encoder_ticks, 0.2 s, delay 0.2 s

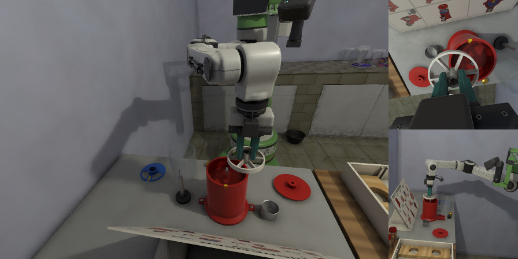R joints 18 96 -92 58 -84 92 -158, 927 151 239, 0 0 -100, 30 -95 0, 23. Torso joints 407. Base. Camera 1300 225 536, -73 -45 -51, -48 87 -7
2256,3145,1004,2707,1096,3095,253,23,407,0,0,2048

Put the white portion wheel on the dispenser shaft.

2308,3120,989,2721,1080,3073,216,0,407,0,0,2048
